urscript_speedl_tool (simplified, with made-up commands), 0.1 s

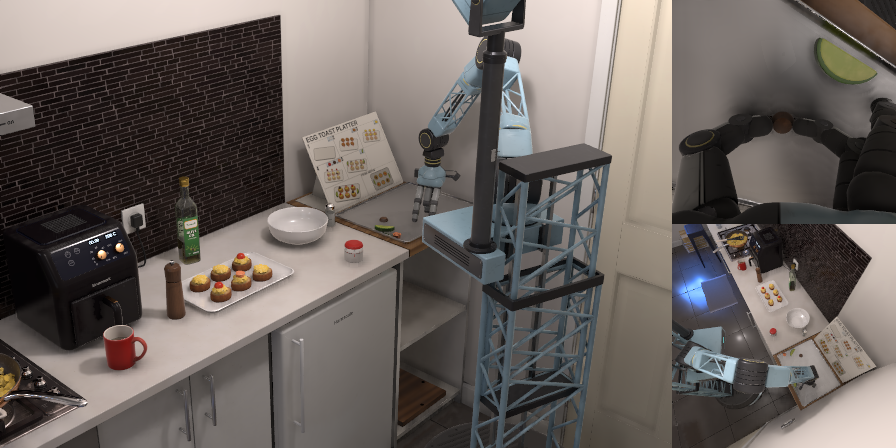R 351 1343 3043, 0 100 0, -33 0 -94, 24, tips 0 -26 158, 30 115 165, 0 21 159, -30 115 165. Camera 1354, 0 42 91, 100 0 0

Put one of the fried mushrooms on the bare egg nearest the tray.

speedl(in_tool([0.001, 0.002, -0.014, 0.00, 0.00, 0.00]), a=5)
rq_move(240)
set_thumb([0.000, 0.000, 0.000])
set_index([0.000, 0.000, 0.000])
set_middle([0.000, 0.000, 0.000])
set_ring([0.000, 0.000, 0.000])
